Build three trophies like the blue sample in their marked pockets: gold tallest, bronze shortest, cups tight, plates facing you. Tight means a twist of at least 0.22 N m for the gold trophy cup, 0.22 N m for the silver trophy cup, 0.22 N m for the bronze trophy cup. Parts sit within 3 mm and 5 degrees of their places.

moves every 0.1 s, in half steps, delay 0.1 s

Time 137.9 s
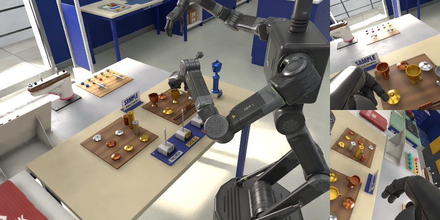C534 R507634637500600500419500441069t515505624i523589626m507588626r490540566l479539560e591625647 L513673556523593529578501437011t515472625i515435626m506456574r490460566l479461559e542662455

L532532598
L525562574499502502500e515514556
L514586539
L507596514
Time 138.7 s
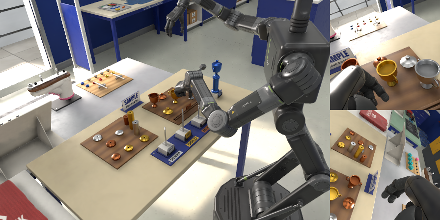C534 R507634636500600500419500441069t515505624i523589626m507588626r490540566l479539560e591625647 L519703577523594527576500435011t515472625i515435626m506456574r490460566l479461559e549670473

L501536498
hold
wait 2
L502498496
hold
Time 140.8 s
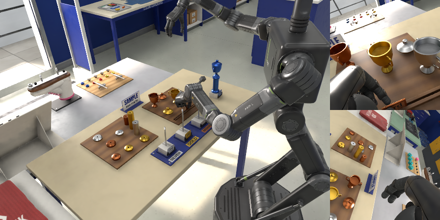C534 R507634636500600500419500441069t515505624i523589626m507588626r490540566l479539560e591625647 L519717576523594527576500435000t515462624i516443625m506457575r490460566l478461560e553675473

Lt500496500i500504500
Lt500496500i500505500
Lt500497499i500503499m500500499r500500499l501500499
Lt501494497i502507497m500500497r500500497l501499497
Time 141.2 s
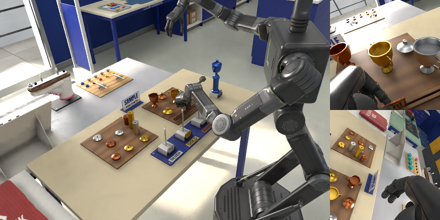C534 R507634636500600500419500441069t515505624i523589626m507588626r490540566l479539560e591625647 L519717576523594527576500435000t515460625i516445626m506457575r490460566l478461560e553675473

L503492499i501507497
L503486499t501491497i502509497m500500497r500500497l501500497
L501476498i501508498m500500497r500500497l501500498
L502470496t500492498m500500497l500500498
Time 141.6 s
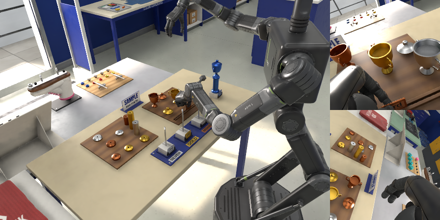C534 R507634636500600500419500441069t515505624i523589626m507588626r490540566l479539560e591625647 L519716576523594526576500435000t515459624i517446626m506457571r490460563l479461557e553675473

L502458496m500500497r500500497l500500498e484484497
L502442494
L507424483t501492498m500500497r500499498l501499498
L516412468
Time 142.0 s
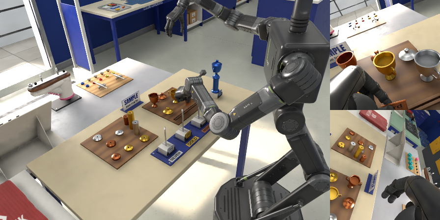C534 R507634636500600500419500441069t515505624i523589626m507588626r490540566l479539560e591624647 L519706576523594527576500435000t515459624i517446626m506456568r490460560l479461554e550672472

L527410442
L538418421501500498500i501509497m500499498r500499499l500499499
L544430403
L549444397
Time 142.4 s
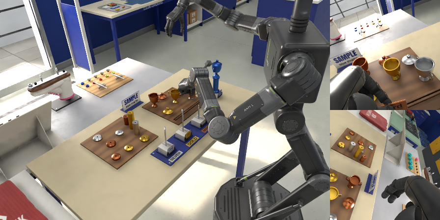C534 R507634636500600500419500441069t515505624i523589626m507588626r490540566l479539560e591624647 L525689563522594527576501435000t515459625i516446626m506456565r490459559l479459553e548670462

L550462393r500499499e511494407
L550484398499500497500e524496404
L538524421e536508420
L525562446
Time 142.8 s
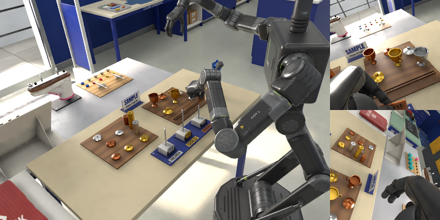C534 R507634636500600500419500441069t515505624i523589626m507588626r490540566l479539560e591625647 L534683542523593527576500435000t515459625i516446626m506455564r490458558l479459552e551669443

L514590473
L507592490
L503582497
L502566496
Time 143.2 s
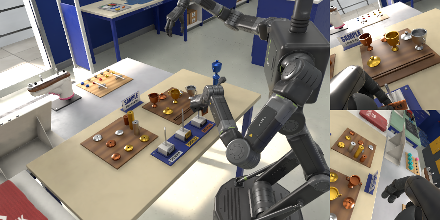C534 R507634637500600500419500441069t515505624i523589626m507588626r490540566l479539560e591625647 L536700538524593527576499435000t515459625i516446626m506455564r490458558l479459552e560674434

L502536496
L502512496
hold
hold
L502498496502498501500
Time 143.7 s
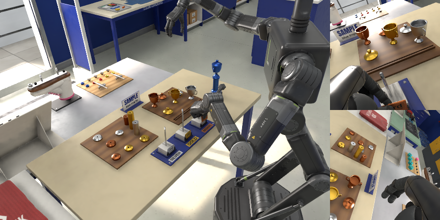C534 R507634636500600500419500441069t515505624i523589626m507588626r490540566l479539560e591625647 L536707538524593527576499435000t515459625i516446626m506455564r490458558l479459552e564677433

L502500494510492502500
L504504491517486505500
L505506489523482508500
L504506491522482505500
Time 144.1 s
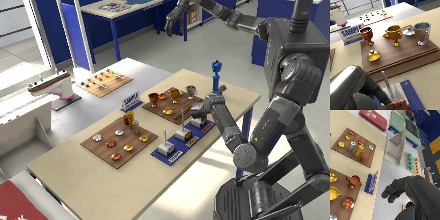C534 R507634637500600500419500441069t515505624i523589626m507588626r490540566l479539560e591625647 L536708537521592534579504439000t515459625i516446626m506455564r490458558l479459552e568678430

L502508494514488504500
L500508500506496502500
L497506503502500501500
L494504504
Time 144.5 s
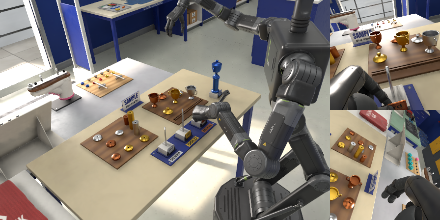C534 R508634636500600500419500441069t515505624i523589626m507588626r490540566l479539560e591625647 L536709537514588544584513447000t515459625i516446626m506455564r490458558l479459552e575681428

L494502504
L497504501
L499504497
L501502494
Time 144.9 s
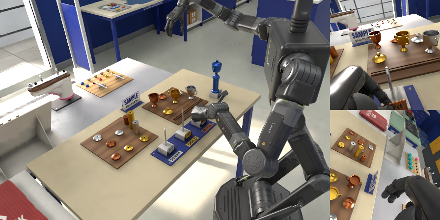C534 R507634636500600500419500441069t515505624i523589626m507588626r490540566l479539560e591625647 L535711538515588545584513447000t515459625i516446626m506455564r490458558l479459552e575682429

L500504496497500501500
L501506498495500502500
L502508501493500501500
L504510502493500501500
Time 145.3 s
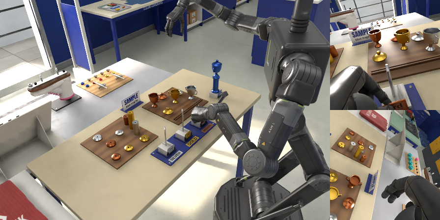C534 R508634636500600500419500441069t515505624i523589626m507588626r490540566l479539560e591625647 L535712537514589543584512447000t515459625i516446626m506455564r490458558l479459552e575682429

L504510502490500502500
L504510502488500502500
L503508503488500502500
L501498498500500500500
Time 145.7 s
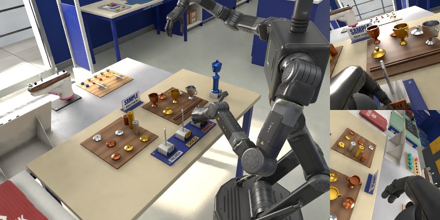C534 R508634636500600500419500441069t515505624i523589626m507588626r490540566l479539560e591625647 L535714538513592537584510446000t515459625i516446626m506455564r490458558l479459552e574683432

hold
hold
hold
Lt502492497i501508497
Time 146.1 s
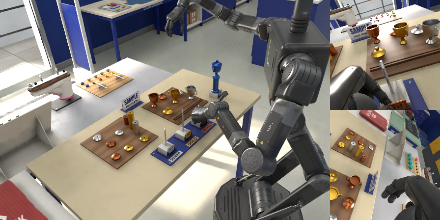C534 R507634636500600500419500441069t515505624i523589626m507588626r490540566l479539560e591625647 L535714538513592537584509446000t515459625i516447626m506455564r490458558l479459552e574683432

hold
Li501507497
Lt501496499i501504499
Lt500500501i500500501
Lt500501500i500499500
Lt500502500i500499500
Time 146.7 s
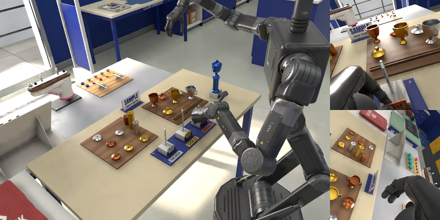C534 R507634636500600500419500441069t515505624i523589626m507588626r490540566l479539560e591625647 L535714538513592537584509446000t515460625i516446626m506455564r490458558l479459552e574683432

Lt500502499i500498499
Lt500503500i499497500
Lt500504500i499495500m500501503r500501503l500501502
Li499497500m500502504r500501504l500500503
